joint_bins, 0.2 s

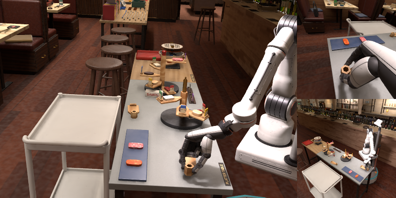R joints -76 4 137 -90 38 150, 285 474 59, 3 47 -88, 100 -8 0, 10, tips 21 45 176, 22 92 178, 9 62 95, -14 58 85, -30 58 76. Torso joints 413. Base. Camera -89 1497 789, 45 -80 -39, -86 -51 5

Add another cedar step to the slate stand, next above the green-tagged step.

143 104 132 154 120 88 0 128 128 128 128 128 128 128 128 126 128 128 127 128 128 127 128 128 128 128
